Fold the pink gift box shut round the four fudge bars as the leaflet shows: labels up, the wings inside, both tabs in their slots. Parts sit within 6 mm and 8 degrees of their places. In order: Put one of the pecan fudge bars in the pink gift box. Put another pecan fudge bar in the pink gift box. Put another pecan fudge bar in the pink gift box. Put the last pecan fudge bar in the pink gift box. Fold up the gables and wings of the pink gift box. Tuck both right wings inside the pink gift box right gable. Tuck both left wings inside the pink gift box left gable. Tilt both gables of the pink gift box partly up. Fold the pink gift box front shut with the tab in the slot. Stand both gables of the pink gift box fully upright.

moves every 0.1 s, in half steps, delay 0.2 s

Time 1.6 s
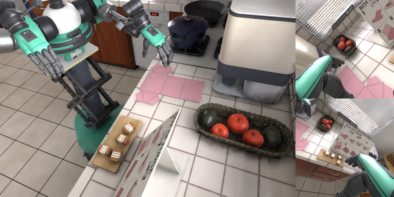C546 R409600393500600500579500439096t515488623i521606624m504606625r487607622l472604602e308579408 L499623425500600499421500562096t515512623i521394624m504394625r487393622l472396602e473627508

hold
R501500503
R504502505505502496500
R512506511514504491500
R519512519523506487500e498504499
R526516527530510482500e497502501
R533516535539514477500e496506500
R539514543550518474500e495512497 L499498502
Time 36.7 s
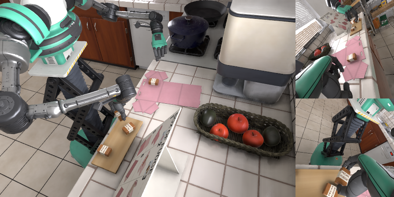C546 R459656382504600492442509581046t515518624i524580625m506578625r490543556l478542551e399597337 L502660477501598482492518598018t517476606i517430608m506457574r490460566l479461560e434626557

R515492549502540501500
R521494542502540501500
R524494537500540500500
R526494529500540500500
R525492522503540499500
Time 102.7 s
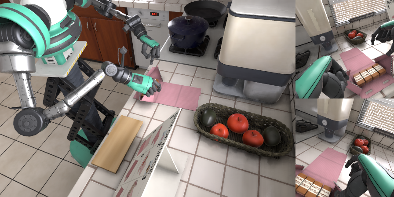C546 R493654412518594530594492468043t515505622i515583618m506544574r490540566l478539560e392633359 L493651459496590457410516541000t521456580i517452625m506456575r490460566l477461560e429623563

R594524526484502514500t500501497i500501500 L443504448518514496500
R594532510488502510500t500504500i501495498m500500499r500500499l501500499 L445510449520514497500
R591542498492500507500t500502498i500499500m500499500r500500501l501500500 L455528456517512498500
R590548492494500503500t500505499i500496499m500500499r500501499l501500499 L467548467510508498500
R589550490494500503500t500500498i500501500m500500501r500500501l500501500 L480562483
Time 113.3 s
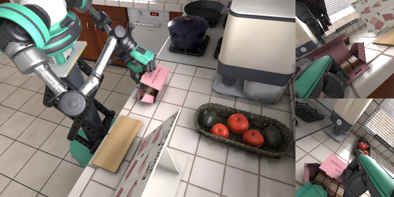C546 R489645434506600504594496466000t521544581i517550625m506543575r490540566l478539559e420631375 L481673439519590460425540553000t521456580i517452625m506456575r490460566l477461560e421637551

Ri500497499
hold
Ri500497500 L499504502
L496498503
Ri500497499 L493490505502500501500
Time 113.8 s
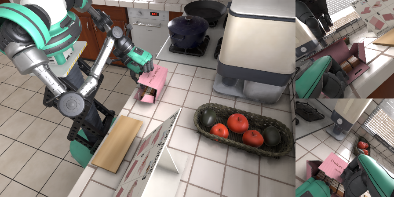C546 R488646434506600503594495466000t521544581i517548624m506543575r490540566l478539559e419632374 L481673439519590460425540553000t521456580i517452624m506456575r490460566l477461560e421637551

L491484513503502506500i500501499
L490484524503506511500i500501500
Ri500498499 L488486537506510519500i500499500
Ri500499500 L489488544507512526500i500501500
L489490546506512528500i500499500
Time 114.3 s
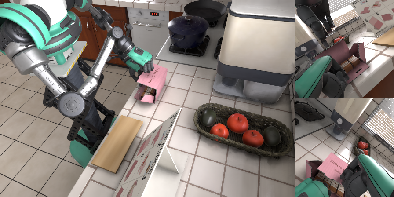C546 R488646434506600504594495466000t521544581i518546623m506543575r490540566l478539559e419632374 L479671442515591462424536555000t521456580i517453624m506456575r490460566l477461560e422634554

Ri500499500 L492490546507514526500i500501500
R497502501i500502501 L503486547512518520500i500499500
R495504502500502500500 L515480549516524513500i500498501
R493504501i499503501 L525476551520528510500
R492504503498504499500 L526474554520530510500
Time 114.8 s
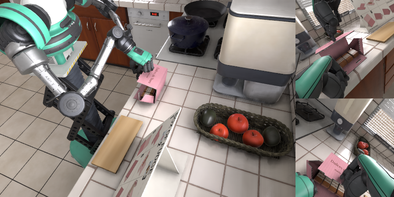C546 R488646435506600504594495466000t521544581i518545624m506543575r490540566l478539559e419632374 L476668454492594468426516565000t521456580i517454624m506456575r490460566l477461560e431620564

R490506502 L526472554521530511500
R490506502499504497500 L526472554521530511500
R490506502i500501500 L530472547521532511500
R490506502500504500500 L535472536518532509500
R490506502500504500500 L547470522510534503500
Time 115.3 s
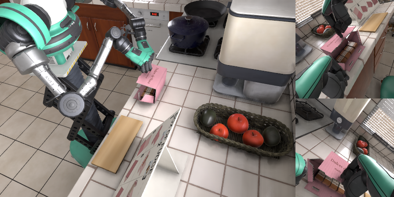C546 R486647435507600503593494464000t521544581i517548625m506543575r490540566l478539559e418633375 L481662468478597489444497583000t521456580i518452624m506456575r490460566l477461560e438608568

R491506504498504499500 L558470510500534496500e534490473
R491506504i499503501 L567470496491534491500
R489506503500504500500 L574470484489534490500
R490508502501502498500i499504501 L573474472488534492500
R490508502499502497500i499503501 L573476463488532492500
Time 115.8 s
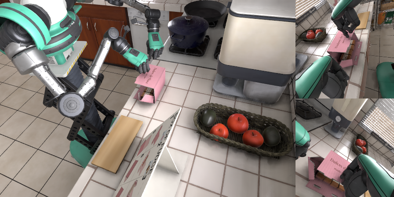C546 R483648436508600502592493461000t521544581i517547624m506543575r490540566l478539559e417633376 L494655474477597501471492595000t521456580i518452624m506456575r490460566l477461560e447605562

R493508501 L574482448493526496500
R492508503500502500500 L575488433498520499500
R492508503500502500500 L561496417501518503500
R490508502 L543502408501518503500
R490506502498502499500i499500500 L510514402502514501500
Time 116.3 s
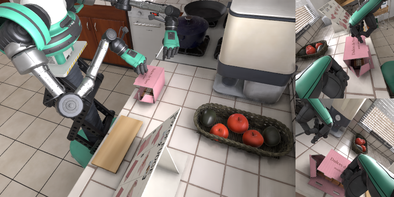C546 R481650437510600501591492459000t521544581i517549625m506543575r490540566l478539559e416634376 L513649463481598499496500600000t521456580i518452624m506456575r490460566l477461560e461605540

R492506503i500499500 L481522402501512498500
R494506503 L463528406501510498500e501504437
R494506503501500498500i500498499e500500496 L457530414499510497500
R494504503 L459528436499508497500
R496502503i500498499 L462524460
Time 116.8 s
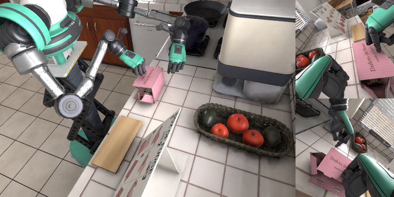C546 R479652437510599501590491458000t521544581i517550625m506543575r490540566l478539559e415635376 L515653438479598502510500600000t521456580i518452624m506456575r490460566l477461560e466604514

R497502501500502500500i499502501 L477514484500502500500
R499502502
Ri499502501
Ri500498499 L500500500
hold
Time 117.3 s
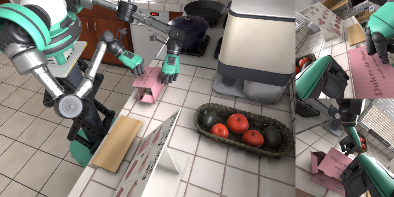C546 R478652438511599501590490457000t521544581i517549625m506543575r490540566l478539559e415636376 L507658429480598503514500599000t521456580i518452624m506456575r490460566l477461560e465606509

L494502499500502500500
Ri500498499 L487504500500504500500
Ri500499500 L483504502500504500500
R499502502 L483504502500504500500
R499512502498502499500i500499500 L482502504
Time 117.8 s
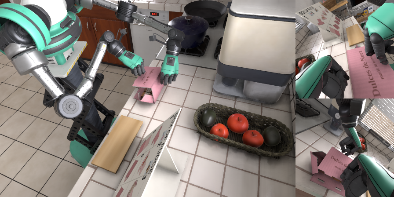C546 R478652437511599501590490457000t521544581i517547624m506543575r490540566l478539559e415636376 L506659429480598503515500599000t521456580i518452624m506456575r490460566l477461560e465607510

R497526501497506496500i500501500 L481502506500502500500
R497532501495508493500i499503500 L483502507
R496534503494508490500i499503500 L486502506
R497534501495508488500i499505501 L487502504i499500500
R498532499493508487500i499506502 L487502504
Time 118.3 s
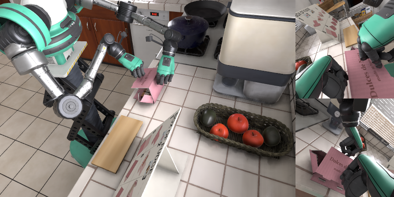C546 R478656438514599499588487454000t521543581i518544623m506543575r490540566l478539559e413637376 L502659430480598504518500598000t521456580i518452625m506456575r490460566l477461560e464609514

R500532500491508486500i499507502 L488504505
R502532501493508487500i499504501 L489504503
R504526500494508490500i499504501 L492504503
R508520497495506493500 L495502502
R508514497495504493500
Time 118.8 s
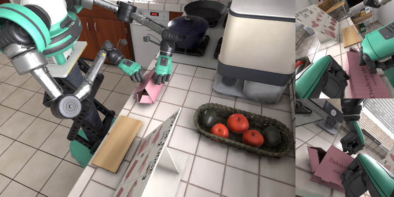C546 R478664438524597491582475449000t521543581i518545623m506543575r490540566l478539559e410639378 L499660431480598504518500598000t521456580i517452625m506456575r490460566l477461560e464610517

R508512497497504494500i499506502e506498501 L497500501
R505508498
Ri499507502
Ri498507502
Ri498508502
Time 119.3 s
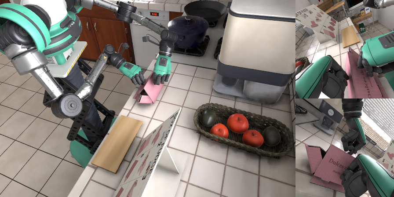C546 R480668437529595487579468447000t521543581i518545624m506543575r490540566l478539559e411639379 L499660431480598504518500598000t521456580i517452625m506456575r490460566l477461560e463610517

R501502498 L499502502
R498506499498504499500i498508502 L496504500499502502500
R498512499498506499500i498509502 L494508499499504502500
R497512501 L494510499i500501499
R498508499 L496510500i500501500
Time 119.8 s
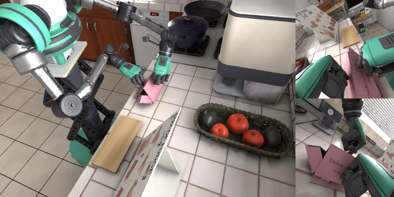C546 R479669437530594486578467446000t521543581i518546624m506543575r490540566l478539559e411639379 L498660431480598503518500598000t521456580i517452625m506456575r490460566l477461560e463611517

R498506499i498510503 L496512500
R498506499 L496514503i500499501
R498506499i498510503 L496514503i499500500
R498506499i498510503 L496514503
L496514500
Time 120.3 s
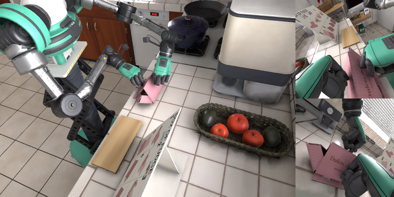C546 R478670438530594486577467445000t521544581i517547624m506543575r490540566l478539559e410640380 L499661431480598503519501598000t521456580i517453624m506456575r490460566l477461560e463611517

R501506498 L495514502
R502508496 L495514502i500499500
Ri498508502 L495516504
R505510496
Ri499507502 Li500499500
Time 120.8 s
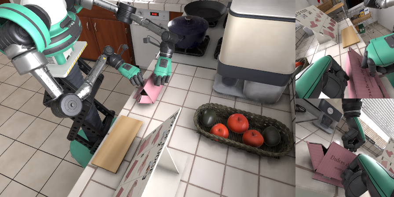C546 R478670438530594486577467445000t521544581i517549625m506543575r490540566l478539559e410640381 L499662430480598503519501598000t521456580i518454624m506456575r490460566l477461560e463611516

R504500497 L497508501
R504490497 L500502500
R504482497 L504494500
R503478499 L505488498
L505488498
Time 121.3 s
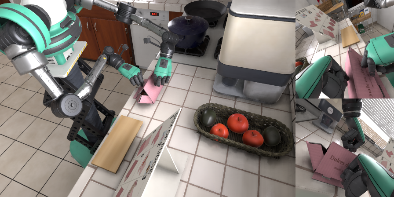C546 R478669438529594485577467445000t521544581i517549625m506543575r490540566l478539559e410640380 L499662430479598504519500598000t521456580i518454624m506456575r490460566l477461560e463611515

R501494498 Li499498501
R501498498i499505501
Li499496501
Ri499503501 L498500499i499496501
R500506500i499502500 L496502500
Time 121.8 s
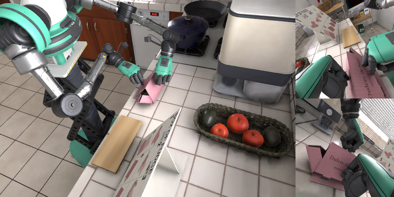C546 R478667438529594486577468445000t521544581i517552626m506543575r490540566l478539559e411640380 L500660430479598504519500598000t521456580i517453624m506456575r490460566l477461560e464610515

R497512501i499502500 L492504503i499495501
R496516503i499503501 L489504503
R496514503i499506502 L491504504
R497510501i500501500 Li499495501
Li499494501
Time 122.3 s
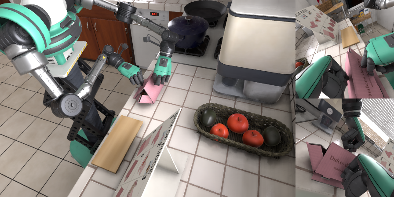C546 R478669438529594485577467445000t521544581i517551625m506543575r490540566l478539559e410640381 L499660430479598504519500598000t521456580i517453624m506456575r490460566l477461560e463611516

Ri500497499
Ri499500500 Li499494502
hold
Ri500499500 Li499495501
Ri500498500 L498500499
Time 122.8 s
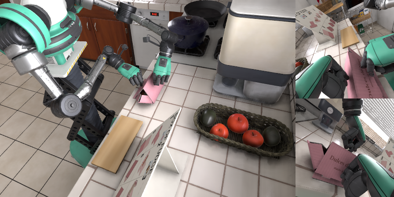C546 R477670438529594485577467445000t521544581i517548624m506543575r490540566l478539559e410640381 L498661431479598504519500598000t521456580i517451625m506456575r490460566l477461560e463611516

Ri500497499 Li499497500
R503502499i500500499 L498502499i500501500
Ri500501500 L499504502
R503504499i499503501 L499504502i500502499
Ri499504502 L499506502i500503499
